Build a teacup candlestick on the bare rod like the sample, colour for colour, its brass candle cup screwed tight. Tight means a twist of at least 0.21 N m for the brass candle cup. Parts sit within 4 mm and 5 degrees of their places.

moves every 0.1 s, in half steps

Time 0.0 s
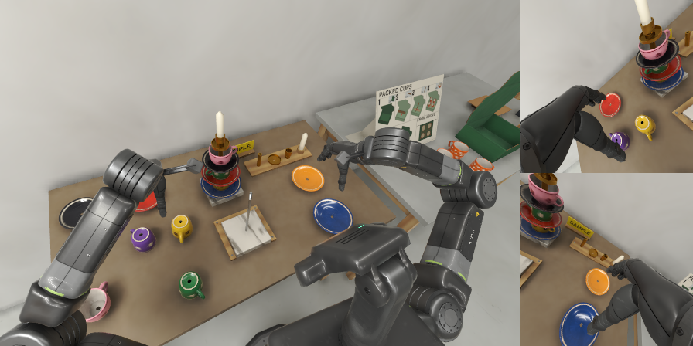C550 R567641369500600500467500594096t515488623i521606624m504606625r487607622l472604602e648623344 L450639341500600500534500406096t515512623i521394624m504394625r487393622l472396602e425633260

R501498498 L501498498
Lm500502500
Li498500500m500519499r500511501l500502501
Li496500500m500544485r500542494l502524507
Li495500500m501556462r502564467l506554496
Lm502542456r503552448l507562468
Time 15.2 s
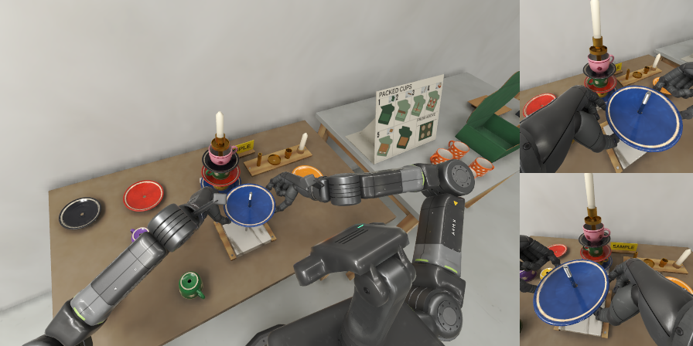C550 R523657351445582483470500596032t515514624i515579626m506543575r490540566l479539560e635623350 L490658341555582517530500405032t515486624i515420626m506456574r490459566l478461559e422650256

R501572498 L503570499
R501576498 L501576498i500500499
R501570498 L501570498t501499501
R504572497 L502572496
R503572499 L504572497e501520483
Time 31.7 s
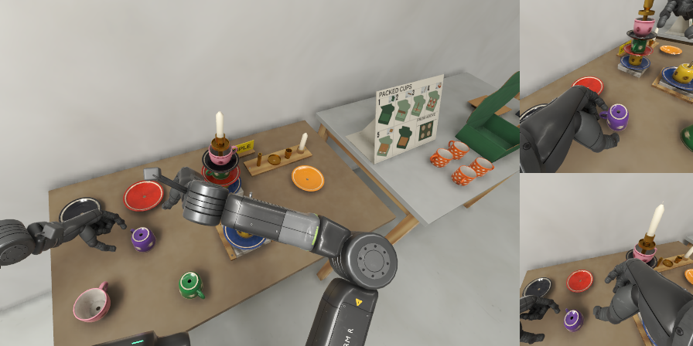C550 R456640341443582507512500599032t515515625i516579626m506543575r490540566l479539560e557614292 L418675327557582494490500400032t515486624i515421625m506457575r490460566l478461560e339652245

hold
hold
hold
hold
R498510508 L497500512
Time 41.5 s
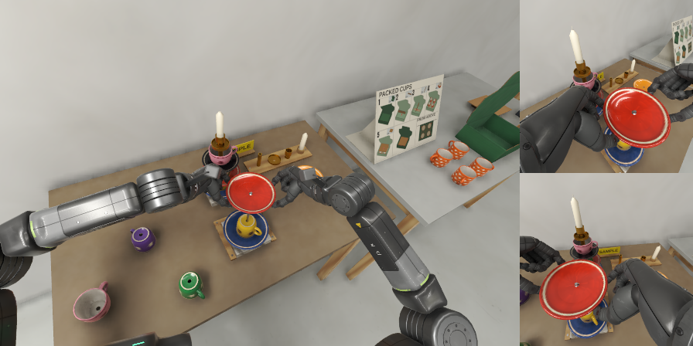C550 R523641346442582498496500600032t515515624i515579625m506543575r490540566l479539560e596636266 L492642345557582503504500400032t515485624i515421625m506456575r490460566l478461560e394620287

hold
Rt501500500
Ri500500501
hold
R496506498 L499504497
R497520496 L499518497
R499540497 L499540497
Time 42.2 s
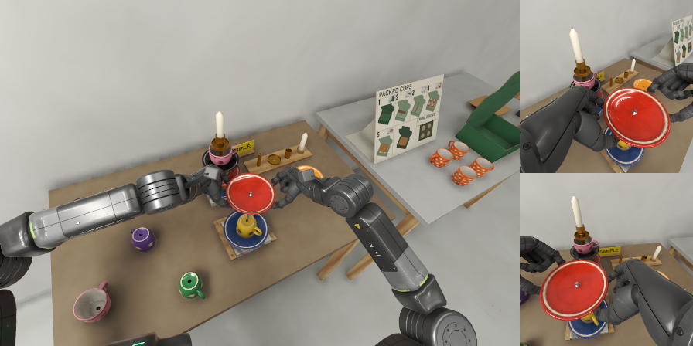C550 R523643346442582498496500600032t515514624i515580626m506543575r490540566l479539560e597637265 L492643345557582503504500400032t515485624i515421626m506456575r490460566l478461560e393621288

R499558497 L498560499e496526509
R498568499 L498570499e496528509
R499574497t501501500 L497574496500500500500
R499572497 L498572495
R497574496 L497576496
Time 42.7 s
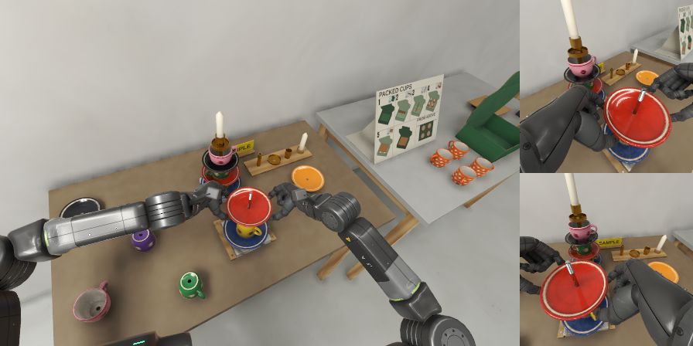C550 R523660346442582498496500600032t515514624i515580626m506543575r490540566l479539560e599643262 L492660345557582503504500400032t515485624i515421626m506456575r490460566l478461560e391628290

R499572497 L498570499
R499564497 L499564497e498532508
R499550497e502508496 L499550497e504520506
R499534497 L499534497e505514504
R499514497 L499516497e501514503
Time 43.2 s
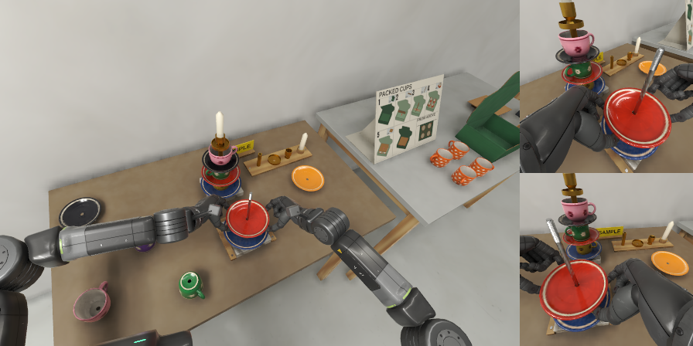C550 R523675346442582498496500600032t515514624i515580626m506543575r490540566l479539560e600646260 L492675345557582503504500400032t515485624i515421626m506456575r490460566l478461560e391635291

R497506496 Li500501500e503510504
Li500501499
hold
hold
R507498499 L486498498
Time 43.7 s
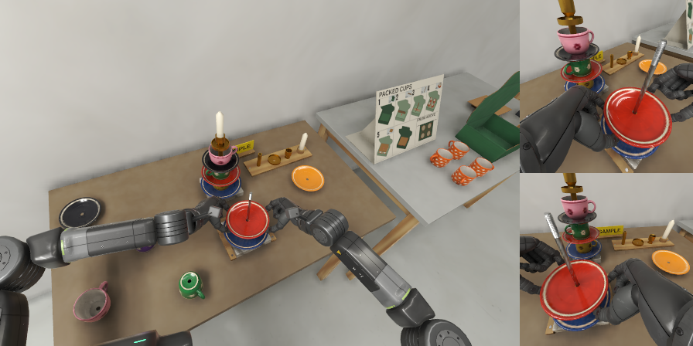C550 R523676346442582498496500600032t515515624i515580626m506543575r490540566l479539560e600647260 L492676345557582503504500400031t515485624i515421625m506456575r490460566l478461560e391636291

R518496500 L475496497
R525490499t499500500 L469484496i500500501
R525480499 L471474491500502500500t500503500i500497501
R521460497 L466474469500508500500t500509500i500491501
R517442492500502500500 L460486444500514500500t500514500i500486500e444494474
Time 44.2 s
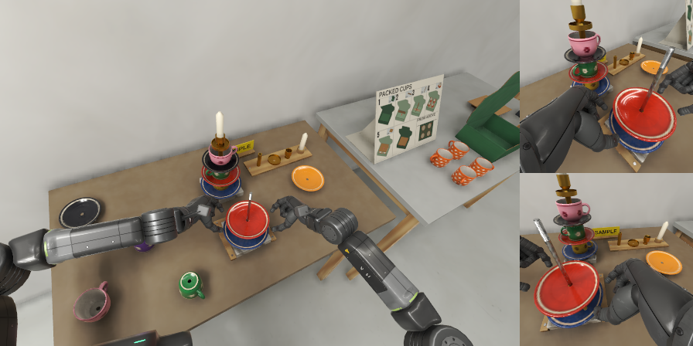C550 R529673346442582498496500600032t515515624i515580626m506543575r490540566l479539560e602647258 L486673342557582501502500400036t515488625i515418626m506456575r490460566l478461560e384635289

R512424484500506500500 L453496418500520500500e430500465
R514412480501508498500 L450504405500522500500e427504459
R516402476501510498500 L447510397500526500500e421510452
R516400475498510499500 L447512397500526500500e425510447
R516406476498510499500 L449512401497526501500
